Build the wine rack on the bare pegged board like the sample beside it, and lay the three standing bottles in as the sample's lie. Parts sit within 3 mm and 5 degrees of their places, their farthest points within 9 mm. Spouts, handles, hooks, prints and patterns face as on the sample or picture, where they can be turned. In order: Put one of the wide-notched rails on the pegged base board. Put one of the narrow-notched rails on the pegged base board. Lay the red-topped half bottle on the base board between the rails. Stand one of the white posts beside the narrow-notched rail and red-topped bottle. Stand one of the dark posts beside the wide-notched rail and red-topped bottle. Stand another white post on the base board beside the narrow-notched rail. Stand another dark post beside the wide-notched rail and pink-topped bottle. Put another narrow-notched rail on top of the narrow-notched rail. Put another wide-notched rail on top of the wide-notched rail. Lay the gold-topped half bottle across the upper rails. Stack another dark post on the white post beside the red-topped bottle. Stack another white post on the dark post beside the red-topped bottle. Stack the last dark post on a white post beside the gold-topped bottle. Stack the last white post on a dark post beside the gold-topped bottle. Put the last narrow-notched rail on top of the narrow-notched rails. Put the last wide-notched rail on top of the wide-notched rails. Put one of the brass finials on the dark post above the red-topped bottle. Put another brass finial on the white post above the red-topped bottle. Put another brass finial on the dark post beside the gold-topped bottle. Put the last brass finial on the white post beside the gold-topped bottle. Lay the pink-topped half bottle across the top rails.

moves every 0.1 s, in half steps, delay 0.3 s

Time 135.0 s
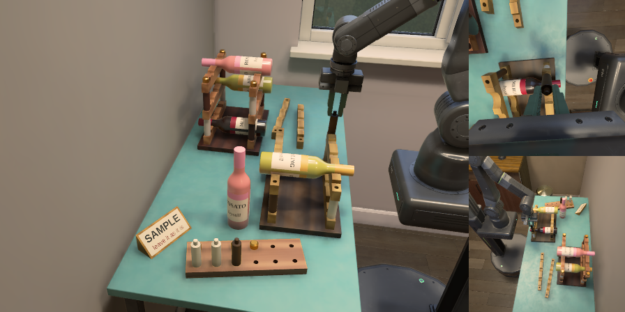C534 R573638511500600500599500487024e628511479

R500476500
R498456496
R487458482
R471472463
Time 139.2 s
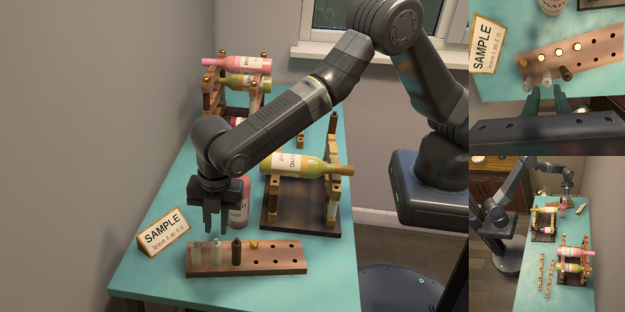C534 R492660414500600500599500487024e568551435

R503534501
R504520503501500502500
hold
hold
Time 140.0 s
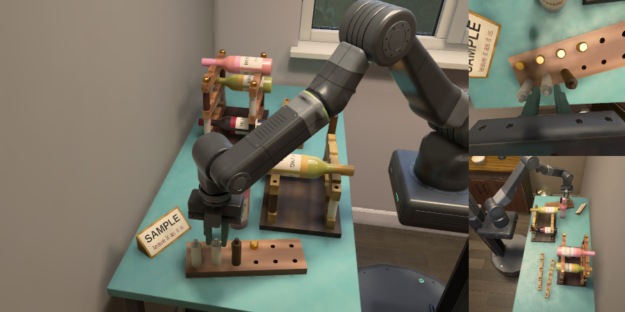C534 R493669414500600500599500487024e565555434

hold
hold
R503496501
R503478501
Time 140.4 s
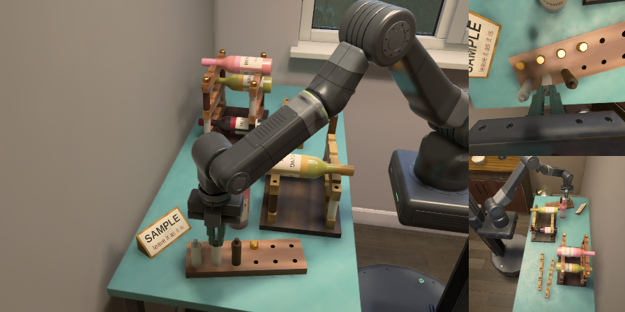C534 R492669414500600500599500487009e565555434

R502454504
R498428514
R494414534
R486424562
R478444588
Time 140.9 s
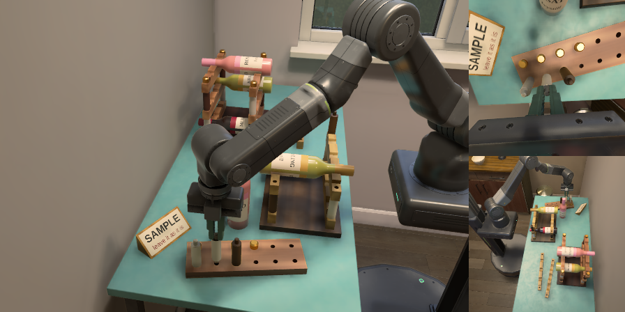C534 R492662414500600500599500487009e566553434

R475462603
R477468609
R484470608
R491470609
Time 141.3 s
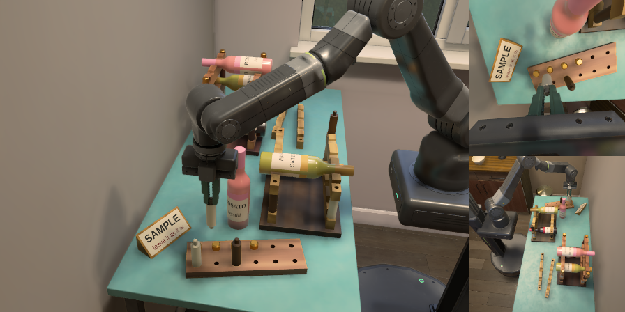C534 R488648429500600500599500487009e569546443

R499468612
R507466610
R519468608
R529466606
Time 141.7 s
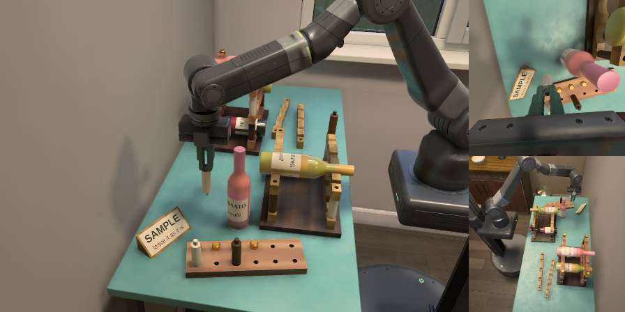C534 R485642452500600500599500487009e568542455

R541466602
R552466597
R562466590
R570466584
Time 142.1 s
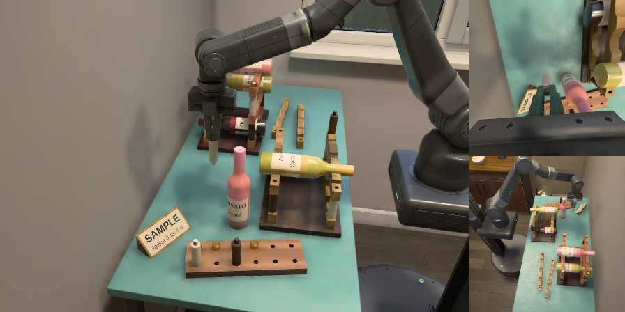C534 R489635475500600500599500487009e572537466

R580468577
R585470570
R591470563
R595472558
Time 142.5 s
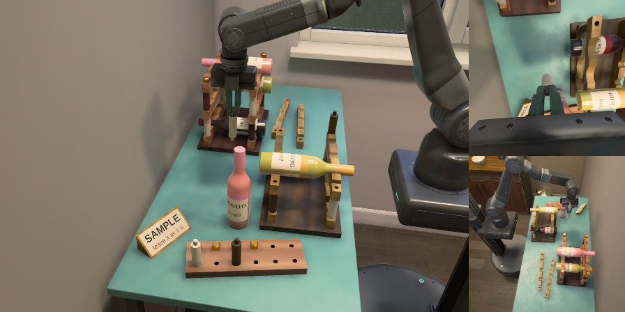C534 R502628494499600500599501487009e582529475

R596472556
R591476549
R572496538
R550518525
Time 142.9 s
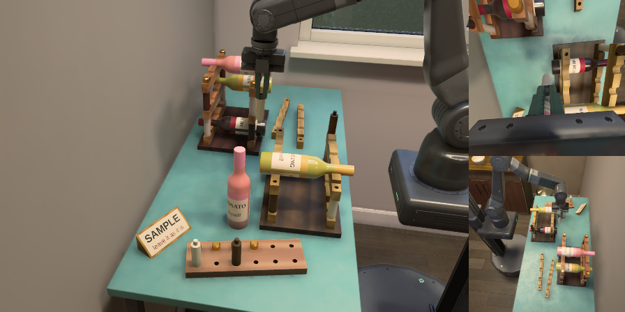C534 R522622508499600500599501487009e597520480

R524536513
R508540503
R502528499
hold
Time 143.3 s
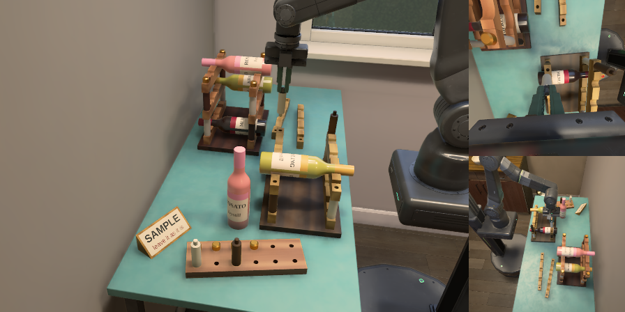C534 R535623516500600500599500487009e608516482

hold
hold
hold
hold
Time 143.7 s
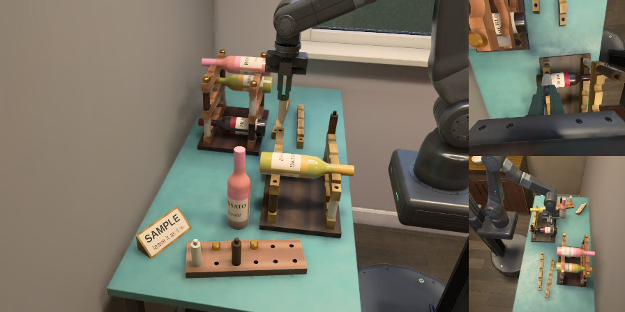C534 R536628516500600500599500487009e605517483

R501500497
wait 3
R502514499
R502530499
R503532501
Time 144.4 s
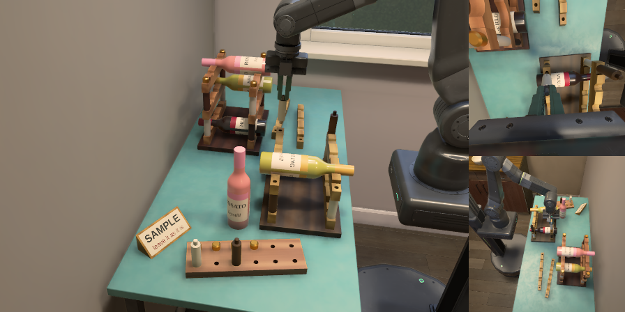C534 R535628515500600500599500487009e605517483

R503526501
R502522499
R502522499
R504526498
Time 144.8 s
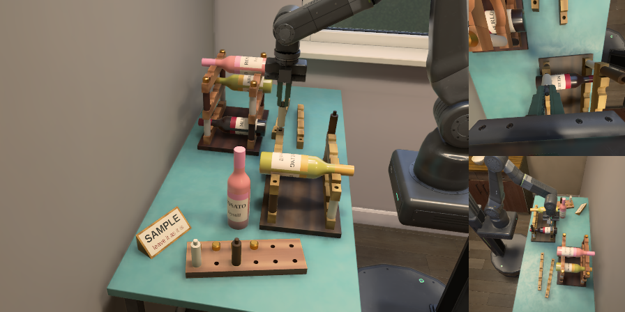C534 R536634516500600500599500487009e602518484

R504530498
R502524499
hold
R502508499
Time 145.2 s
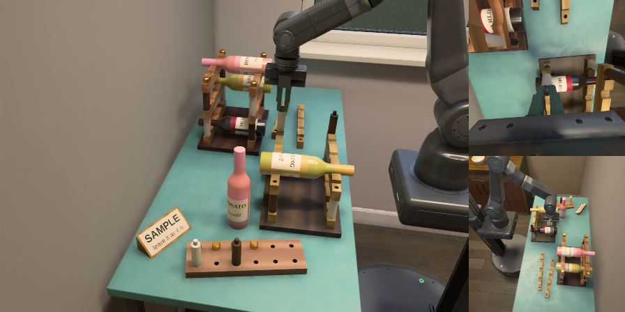C534 R536637516499600501599501487009e600519484

R502500499
hold
R502498499
hold
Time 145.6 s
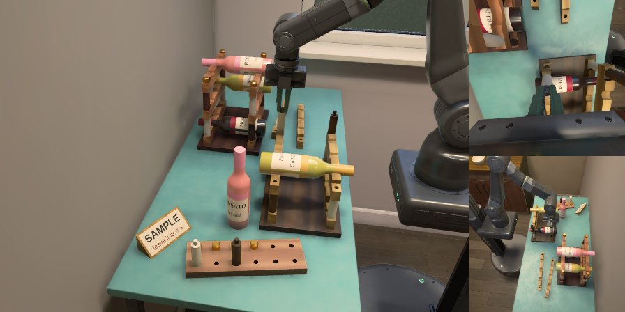C534 R535638516500600500599501487009e600520484

hold
R502498499500500500515
hold
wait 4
R504486498
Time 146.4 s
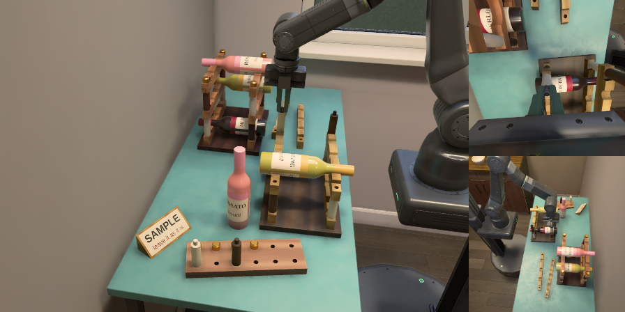C534 R535638516500600501599500487017e600520484

R503462496
R503454483
R503466461
R504486431
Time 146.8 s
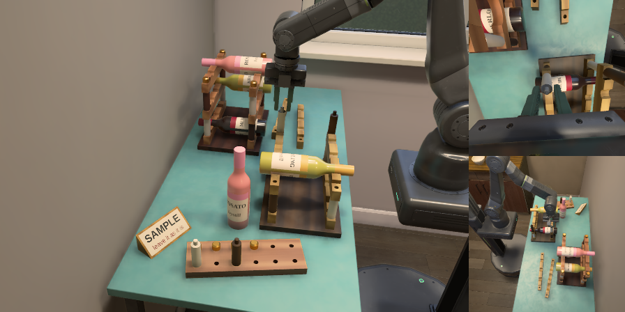C534 R536635515500600500599500487024e600519484

R507502405
R507512390
R502514386
R496516386
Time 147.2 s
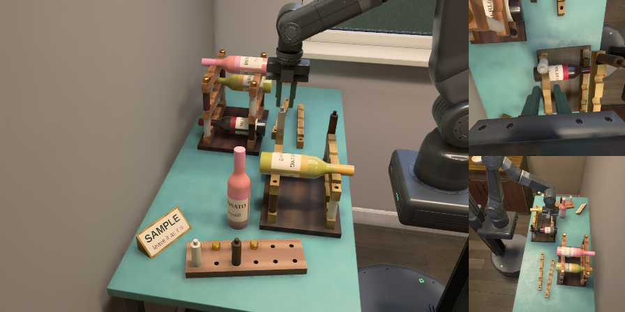C534 R536630505500600501599500487024e606517480

R492516388
R484516390
R477516389
R469516391
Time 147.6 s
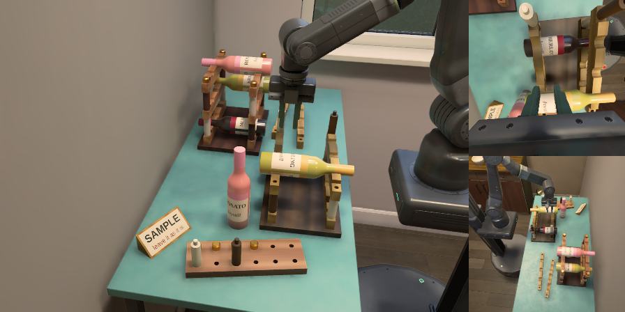C534 R536633480500600501599500487024e608516472

R464516393
R458516396
R453516398
R446516404
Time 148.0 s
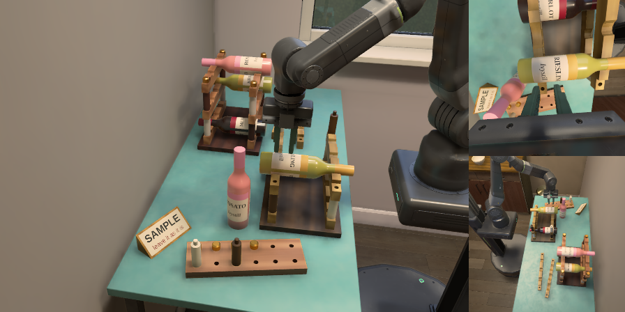C534 R531637457500600501599500487024e603518463

R441516406
R436516409
R435520412
R441536424
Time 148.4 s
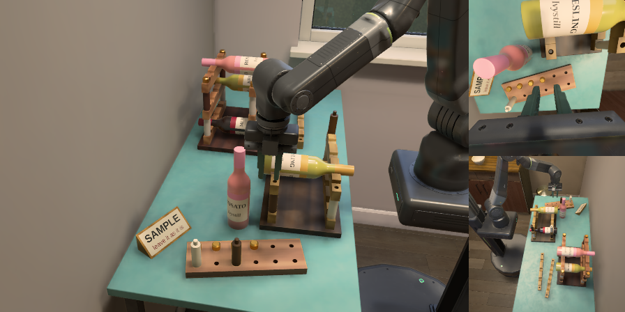C534 R520640435500600501599500487024e593525452

R457562443
R474574466
R489566486
R499542498
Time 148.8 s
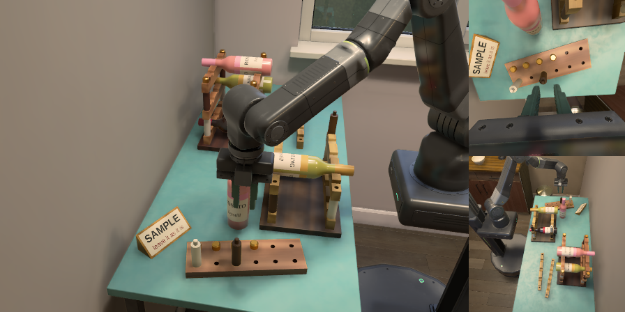C534 R506647417500600501599500487024e581536441

R504518503
hold
R502498504
hold
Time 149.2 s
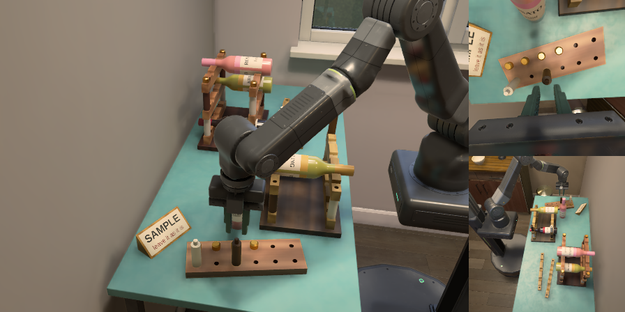C534 R504660413500600501599500487024e574544435

hold
hold
R504498503
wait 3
R502516504
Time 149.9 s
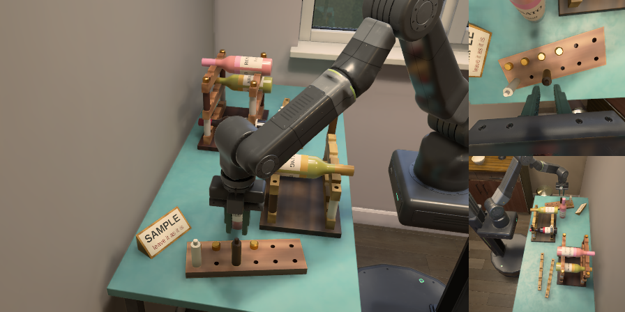C534 R504660414500600501599500487024e574544436

R502534504
R501542502
R501534502498498501500
R501520502
hold
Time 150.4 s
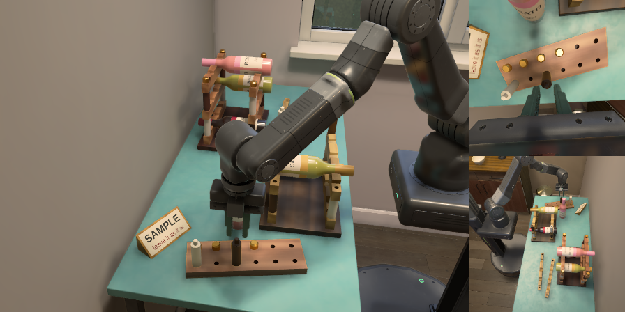C534 R504664414500600501599500487024e573546435

R503498501
R503498501500500500476
R503498501
hold
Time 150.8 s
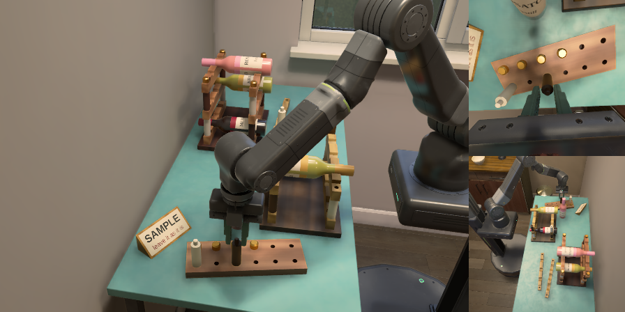C534 R504669414500600500599500487024e571548434

hold
hold
hold
R503494501
R503478501
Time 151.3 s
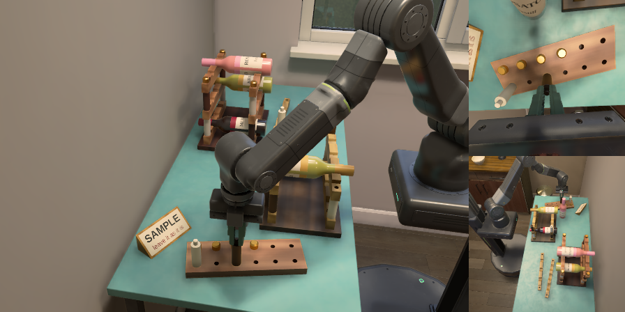C534 R504669414500600500599500488009e571548434

R504458505
R520440513
R539434521
R562434532
R576440543
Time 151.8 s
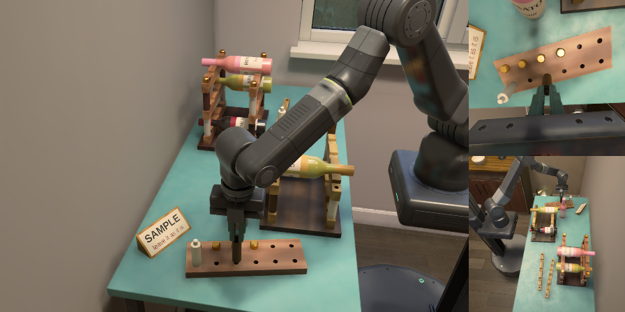C534 R504664414500600500599500488009e572546435

R583442546
R585442547
R584442546
R584442546
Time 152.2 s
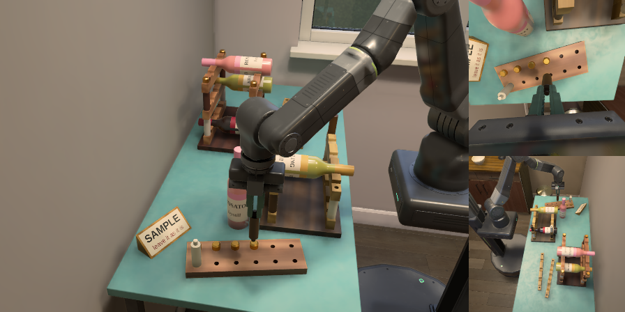C534 R516651421499600500599501488009e585533442

R585444547
R585444547
R585442547
R584442546
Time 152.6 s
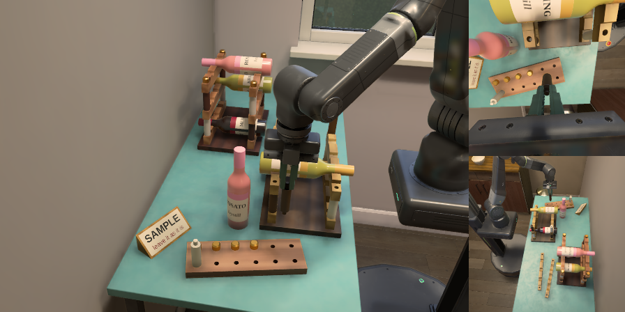C534 R533639430499600500599501488009e602521452

R581446543
R573454540
R555480531
R535508521
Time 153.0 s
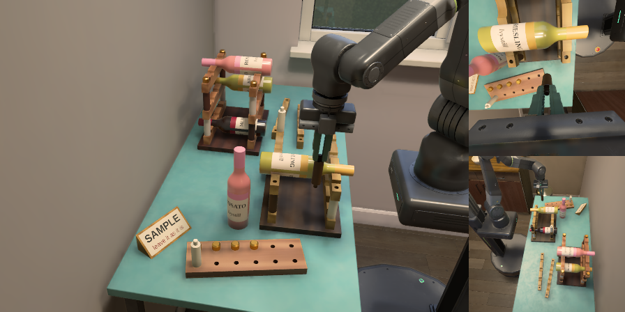C534 R551627440499600500599501487009e623513464

R515530508
R504538503
R500526500
R500510500
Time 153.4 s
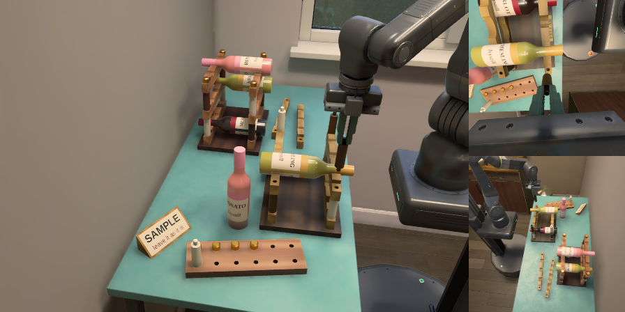C534 R564622447499600500599500487009e636511471

hold
hold
hold
hold
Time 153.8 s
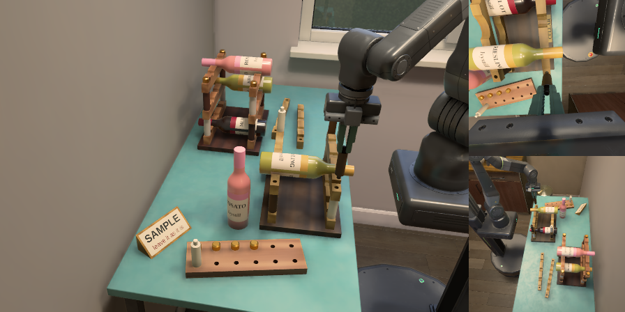C534 R564628447500600500599500487009e633511470

hold
R497500499
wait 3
R503516501
R504532503
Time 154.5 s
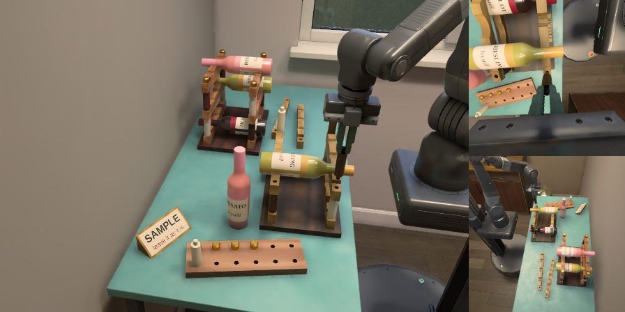C534 R564628447500600500599500488009e632511469

R501534502
R501526502
R501522502
R503524501
R501528502
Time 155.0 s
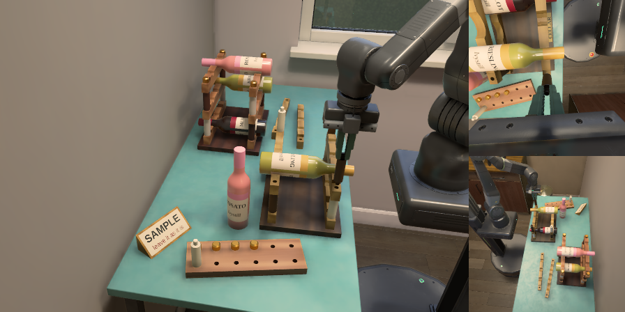C534 R564633447500600500599500488009e629512467

R501530502
R501524502
R501518502
R501510502
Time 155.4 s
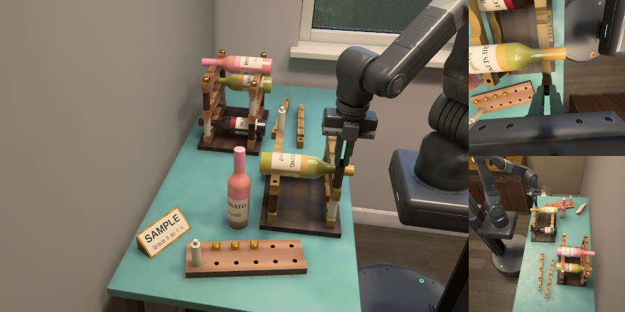C534 R564637447500600500599500488009e626512465

R501500502
hold
hold
R501500502500500500515
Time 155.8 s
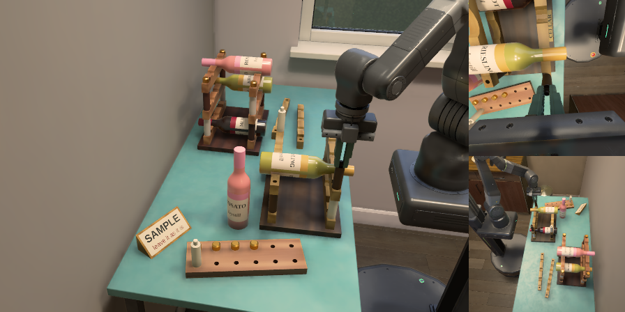C534 R564638447500600500599500488009e625512465

hold
hold
hold
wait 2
R500494500
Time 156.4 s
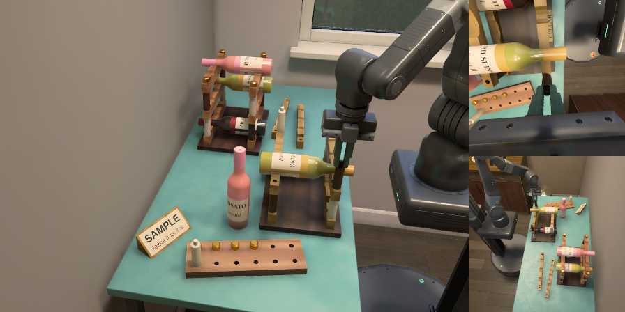C534 R564638447500600500599500488021e626512465

R500476500
R497458499
R484460494
R464476486
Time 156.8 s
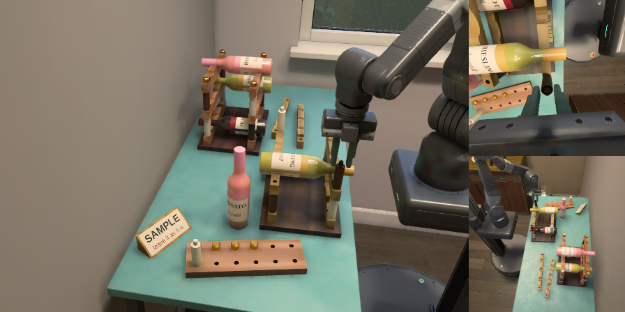C534 R564637447500600500599500488024e626512465

R437500475
R414518466
R406528461500502500500
R406528461
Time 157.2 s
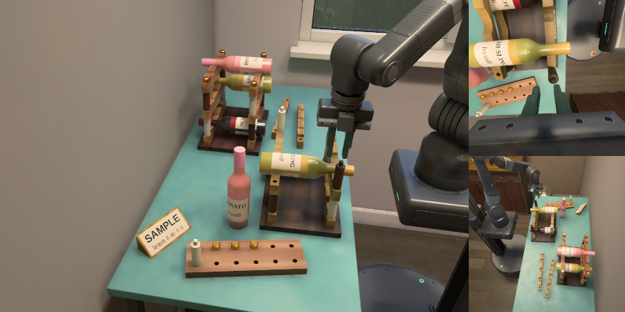C534 R559630445500600500599500488024e628512467

R406526461
R406526461
R406526461
R406526463
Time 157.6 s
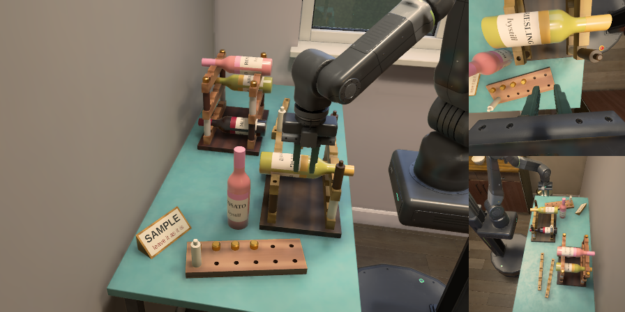C534 R538636437500600500599500487024e609517457

R406524463
R406524463
R406526461
R406526461
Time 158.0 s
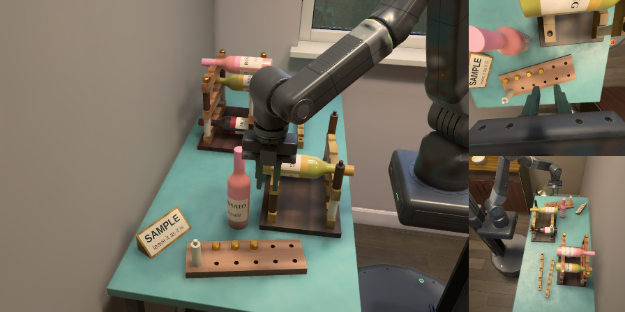C534 R517642428500600500599500487024e592527448

R408524462
R412526465
R423532471
R439538476
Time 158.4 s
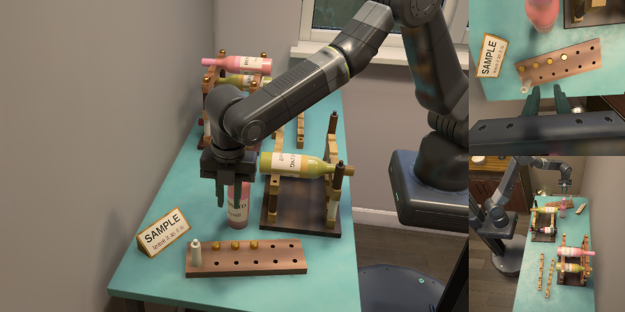C534 R497647419500600500599500487024e576540441

R467542487
R489540496
R501524502
hold
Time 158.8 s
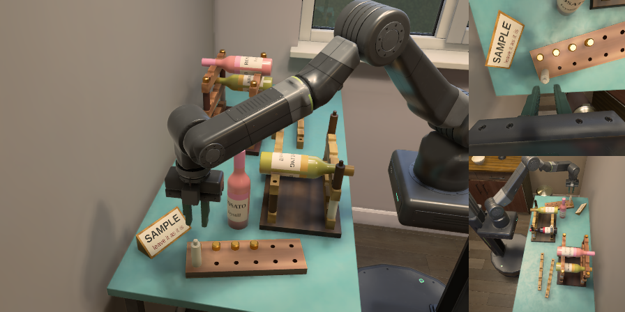C534 R481655413500600500599500487024e563556436

hold
R503498501
hold
hold
R504496503
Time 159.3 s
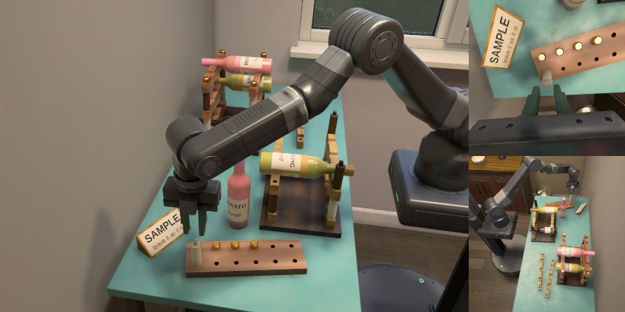C534 R481660413500600500599500487024e561559435

R505496502
hold
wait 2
R501516502
R501536502502500499500
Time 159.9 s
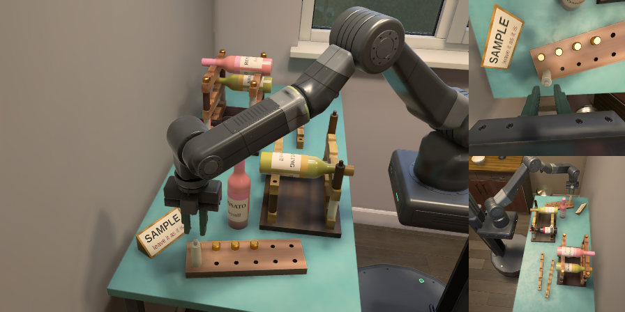C534 R481660413500600500599500487024e561559435

R502542504
R503534501
R503518501
R503506501
hold
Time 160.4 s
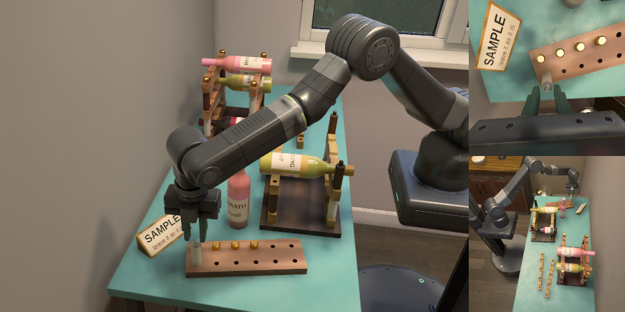C534 R481666413501600501599500487024e559562434

R504498503498500501476
hold
R501498502
hold
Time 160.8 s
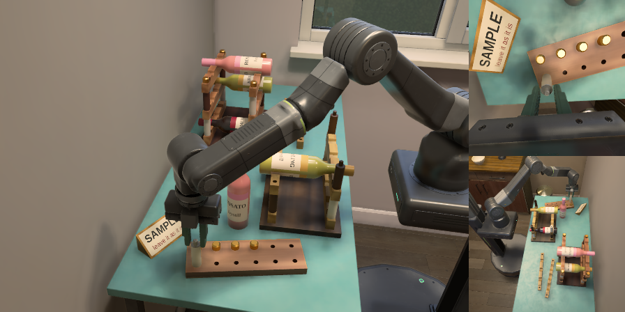C534 R481669413500600501599500487024e559564433

hold
hold
R503494501
R503476501
